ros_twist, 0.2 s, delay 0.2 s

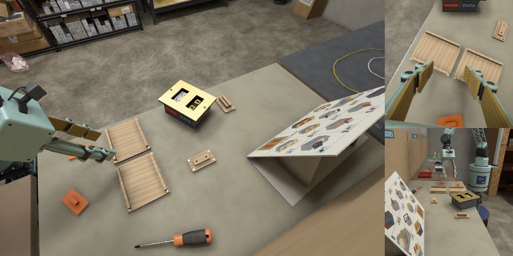R 564 -456 125, 42 12 -90, 29 -96 0, 78. Base. Camera 689 -809 570, 25 52 -82, 89 -45 -1

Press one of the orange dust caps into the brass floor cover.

twist: {linear: {x: -0.214, y: -0.117, z: -0.006}, angular: {x: 0.11, y: -0.30, z: 0.32}}
gripper: {position: 0.078}
cmd_vel: {linear: {x: 0.000, y: 0.000}, angular: {z: 0.00}}
